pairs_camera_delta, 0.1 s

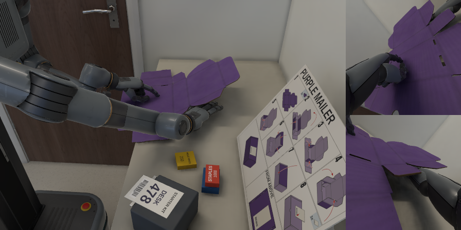R 91 47 1023, 26 53 81, 54 -77 34, 27, tips 56 103 73, 33 142 97, 6 153 101, -22 144 97. L -122 -49 1126, 30 69 66, -84 51 -16, 0, tips 35 -73 99, 30 -114 119, 6 -40 64, -13 -38 60. Base. Camera 1394, -2 -81 -59

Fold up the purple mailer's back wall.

R: position x=-17 y=-15 z=-10 rotation rx=-0.7 ry=-5.1 rz=-3.2 grip=-1 thumb thumb_x=+1 thumb_y=+0 thumb_z=+0 index index_x=+0 index_y=+0 index_z=+0 middle middle_x=+0 middle_y=+0 middle_z=+0 ring ring_x=+0 ring_y=-1 ring_z=+1 | L: position x=+1 y=+8 z=+7 rotation rx=-0.6 ry=-1.4 rz=+2.4 thumb thumb_x=+0 thumb_y=-4 thumb_z=-4 index index_x=-1 index_y=+9 index_z=+4 middle middle_x=+0 middle_y=+0 middle_z=+0 ring ring_x=+0 ring_y=+0 ring_z=+0 | base forward=+0 left=+0 turn_left=+0.0
